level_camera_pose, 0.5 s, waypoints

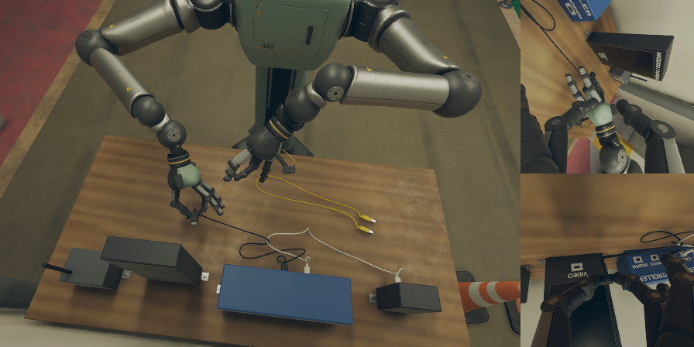R -173 787 284, 20 70 -69, 98 -15 14, 14, tips 0 -17 144, 23 78 145, 0 15 146, -23 79 145. L -47 620 319, -65 64 -42, -50 -77 -40, 24, tips 0 22 145, 23 -102 129, 0 -20 147, -23 -101 131. Base. Camera 1724, 2 88 47, 100 -2 0
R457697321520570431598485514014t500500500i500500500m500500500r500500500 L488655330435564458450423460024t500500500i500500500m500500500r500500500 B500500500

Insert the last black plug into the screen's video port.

R443706305501568427600496498000t500524488m500464478 L460650321443564449449423460024r500498498
